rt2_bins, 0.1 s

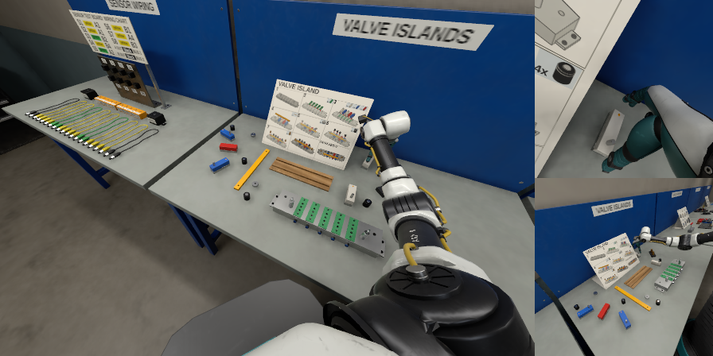R 463 -710 67, 0 0 -100, 47 -88 0, 96, tips 15 -11 123, 24 104 125, 6 104 126, -10 40 66, -21 39 60. Base. Head -23 46. Camera 88 -38 571, 61 -27 -74, -39 -92 1

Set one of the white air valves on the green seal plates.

0 128 128 120 128 128 128 0 128 128 128 128 128 128 128 128 128 128 128 128 128 128 128 128 128 128 128 128
